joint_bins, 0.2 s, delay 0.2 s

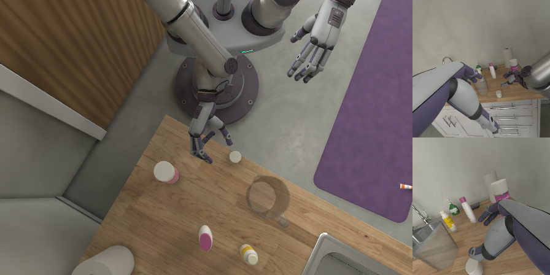R joints -30 24 119 62 -53 11, 561 -106 118, 75 42 -51, 54 -83 12, 67, tips 17 9 137, 26 93 138, 6 93 138, -11 30 88. L joints -40 -18 123 -30 30 40, 361 116 291, 21 -42 -88, -91 23 -33, 106, tips 17 12 136, 28 -115 137, 5 -116 138, -18 -116 134. Camera 688 -160 1054, -18 2 -98, 12 99 0

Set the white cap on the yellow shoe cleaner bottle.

126 143 139 108 109 153 163 128 128 128 128 128 128 128 128 128 128 128 128 128 128 128 128 128 128 255 128 128 128 128 128 128 128 128 128 128 128 128
